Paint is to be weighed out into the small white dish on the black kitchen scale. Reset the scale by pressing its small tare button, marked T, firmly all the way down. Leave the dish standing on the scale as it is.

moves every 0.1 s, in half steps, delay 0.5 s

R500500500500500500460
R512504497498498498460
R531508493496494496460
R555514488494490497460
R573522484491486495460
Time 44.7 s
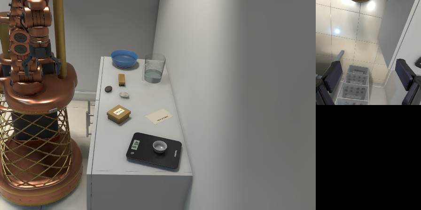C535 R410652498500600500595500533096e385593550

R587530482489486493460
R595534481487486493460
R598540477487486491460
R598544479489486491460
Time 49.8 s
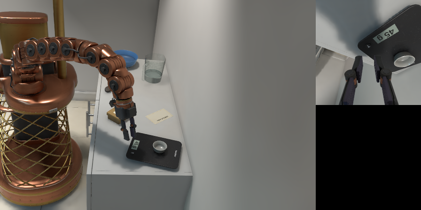C535 R496699481524594474574500567027e433638530

hold
hold
hold
hold
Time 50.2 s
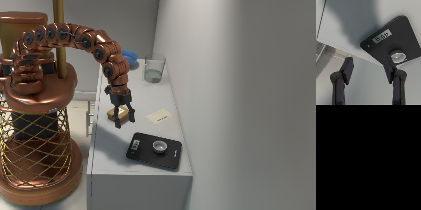C535 R491690487524594474574500567062e428627538

hold
hold
hold
hold
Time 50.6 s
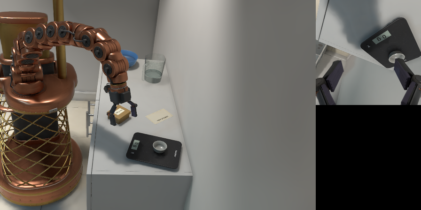C535 R490689488523594474574500567096e428626540

hold
hold
hold
hold
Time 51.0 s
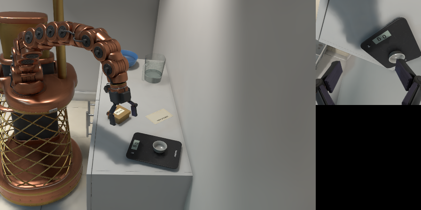C535 R490689488523594474574500567096e428626540

hold
hold
hold
hold
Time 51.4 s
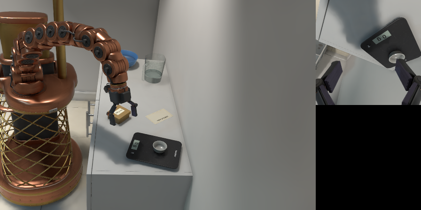C535 R490689488523594474574500567096e428626540

done
